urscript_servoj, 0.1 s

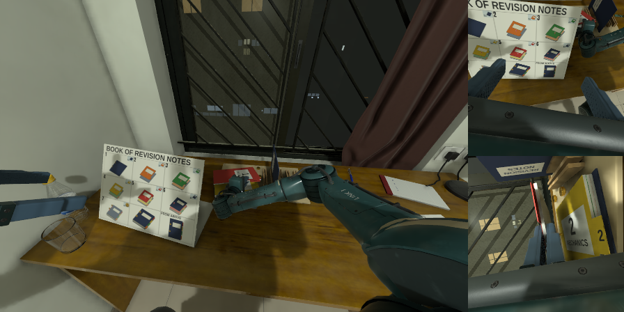R joints 67 28 -105 85 2 -104 23, 576 -281 834, 65 -73 -22, -26 6 -96, 5. L joints 51 60 -17 135 -92 81 13, 403 175 1113, 54 -56 -63, -75 -67 -5, 110. Torso joints 359. Base. Camera 112 -34 1306, 77 -32 -55, -38 -93 0
servoj([1.1701, 0.4968, -1.8292, 1.4832, 0.0355, -1.8088, 0.4004]) # right
rq_move(245) # right
servoj([0.8957, 1.0525, -0.2950, 2.3521, -1.6122, 1.4129, 0.2303]) # left
rq_move(0) # left
set_torso([0.359])
set_base([0.000, 0.000, 0.0000])

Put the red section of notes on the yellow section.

servoj([1.1679, 0.4971, -1.8327, 1.4826, 0.0280, -1.8102, 0.4068]) # right
rq_move(255) # right
